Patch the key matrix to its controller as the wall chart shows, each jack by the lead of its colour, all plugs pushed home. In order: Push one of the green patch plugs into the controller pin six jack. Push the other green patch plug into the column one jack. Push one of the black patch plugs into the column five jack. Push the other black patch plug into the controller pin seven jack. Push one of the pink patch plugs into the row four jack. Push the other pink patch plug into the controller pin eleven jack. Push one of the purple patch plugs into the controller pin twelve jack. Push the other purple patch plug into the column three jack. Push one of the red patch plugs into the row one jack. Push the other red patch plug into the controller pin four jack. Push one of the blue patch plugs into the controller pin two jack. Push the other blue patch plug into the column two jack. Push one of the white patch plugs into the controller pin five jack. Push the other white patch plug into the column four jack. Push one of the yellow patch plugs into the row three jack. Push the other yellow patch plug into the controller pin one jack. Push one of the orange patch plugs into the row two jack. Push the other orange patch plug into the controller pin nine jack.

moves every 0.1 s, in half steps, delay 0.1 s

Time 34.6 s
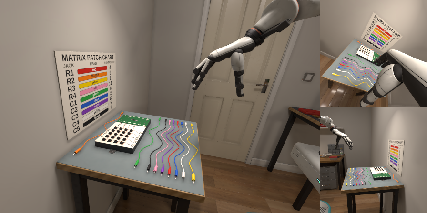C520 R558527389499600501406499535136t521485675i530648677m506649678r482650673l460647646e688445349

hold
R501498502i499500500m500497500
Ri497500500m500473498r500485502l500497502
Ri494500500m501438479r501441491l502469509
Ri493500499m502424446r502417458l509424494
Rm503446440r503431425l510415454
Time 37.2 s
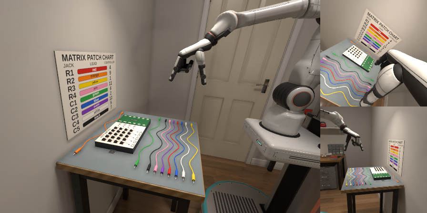C520 R531527436499600501401499514097t521484675i522643678m509562605r486557594l470556585e666445425

B531449523
B529452522
B526456519
B522462517
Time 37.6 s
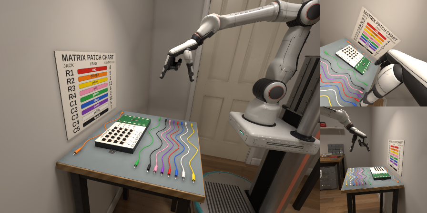C520 R521527450499600500400499508097t521484675i522643678m509562605r486557594l470556585e656445448

B519469514
B515475511
B510482508
B506489505
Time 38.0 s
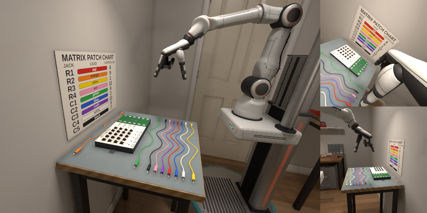C520 R515527456499600500400499504097t521484675i522643678m509562605r486557594l470556585e650445459

hold
hold
hold
hold
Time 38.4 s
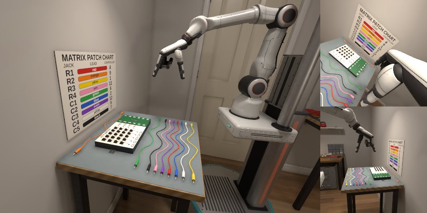C520 R514527457499600500400499504097t521484675i522643678m509562605r486557594l470556585e650445460

hold
R499502503505498504500t500504501i500498500
R497506502510494510500t500509501i500492500
R494512501517490518500t500514501i500492500
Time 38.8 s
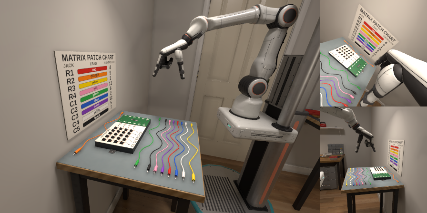C520 R514527457496600504400496502089t522489676i522638679m509562605r486557594l470556585e651445461

R490518503522486522500t500513500i500493498
R489522504524482526500t500512500i500492499
R486522508523478529500t500512500i500489500
R486524508518476529500t500513500i500487500
